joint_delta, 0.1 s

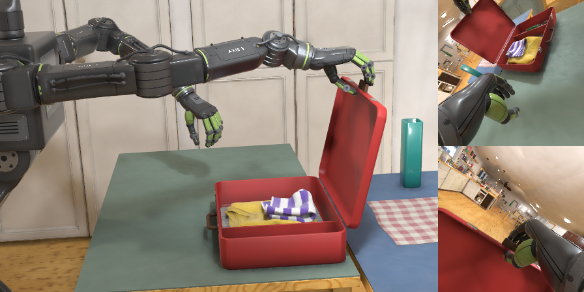R joints 92 3 -84 32 35 -36 55, 825 -78 351, 58 1 -82, 82 0 58, 23, tips 15 29 124, 21 67 125, 4 68 125, -12 69 122, -28 68 110. L joints 104 71 -123 115 78 -30 7, 457 256 145, 8 -1 -100, -75 66 -6, 30, tips 15 -24 124, 21 -69 125, 4 -70 125, -12 -70 122, -28 -72 109. Torso joints 418. Base. Camera 456 -1635 672, 2 96 -28, 100 -4 -5

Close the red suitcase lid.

R499500503499508498493483t501509498i500495499m500497499r500498499l500497500 L500500500500500500500501t500500500i500499500m500500500r500500500l501500500 B500500500
